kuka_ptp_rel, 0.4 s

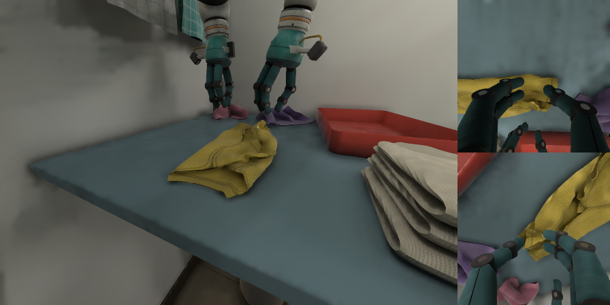R joints 113 28 -73 59 95 -83 -84, 601 40 82, 9 15 -98, -77 64 3, 30, tips 0 -24 146, 12 23 147, -12 23 147. L joints 131 -5 122 63 -99 -91 144, 620 173 90, -1 -11 -99, 99 -12 1, 30, tips 0 24 146, 12 -23 146, -12 -23 147. Torso joints 432. Base. Head 17 23. Camera 191 27 124, 88 27 -39, 29 -96 0

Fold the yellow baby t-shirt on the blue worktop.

R: PTP_REL {A1 -0.52, A2 0.10, A3 1.15, A4 -1.43, A5 0.42, A6 -2.16, A7 -15.95}
R: GRIP(29.8)
L: PTP_REL {A1 0.04, A2 -0.27, A3 0.16, A4 -0.36, A5 0.45, A6 -0.47, A7 0.68}
